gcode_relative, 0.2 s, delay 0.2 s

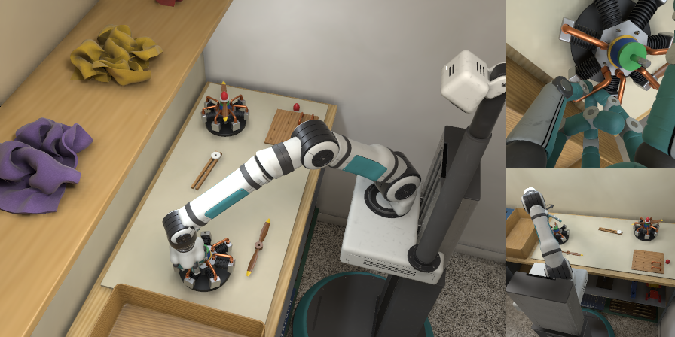R 586 336 142, 1 -16 -99, -99 12 -3, 6, tips 0 -9 146, 110 -36 130, 7 10 148, -7 10 148, 20 7 93. Base. Camera 172 1082 1487, 19 -64 -74, -96 -28 0

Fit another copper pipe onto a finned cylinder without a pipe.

G91 G1 X0.1 Y-0.9 Z-0.1 A0.0 B0.0 C0.0 S0.0
